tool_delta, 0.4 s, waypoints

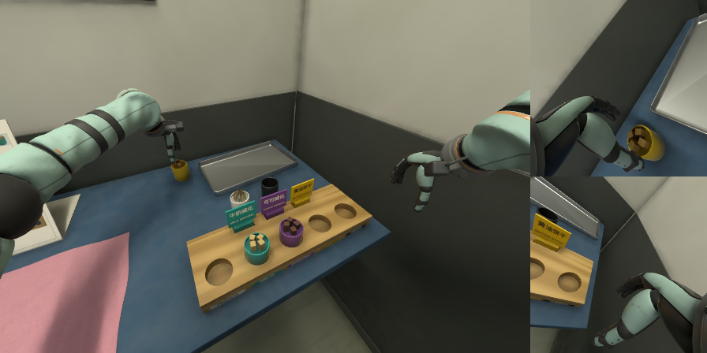R 286 270 293, 0 100 0, 5 0 100, 70, tips 12 -2 104, 18 80 105, 4 81 106. L -301 311 541, 0 100 0, 21 0 -98, 70, tips 12 2 105, 18 -81 105, 4 -81 105. Base. Camera 411, -1 61 79, 100 2 0

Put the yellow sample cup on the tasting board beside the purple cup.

R500500500500500500499t500500500i500500500m500501500 L503500541499501500486t500493500i500509500m500508500 B500500500
